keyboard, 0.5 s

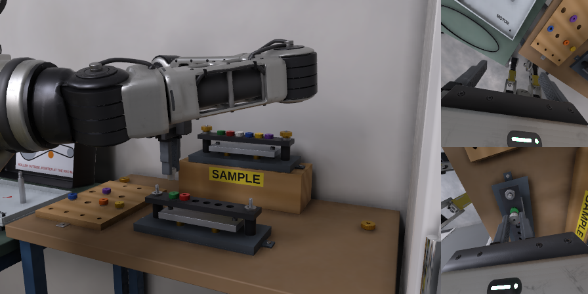R -109 225 846, -1 100 1, 42 0 91, 21. L -519 103 888, 0 100 0, 100 0 -9, 110. Base. Camera 347, 0 21 98, 100 0 0

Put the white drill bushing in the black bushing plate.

R> d46 f32 s24 x21
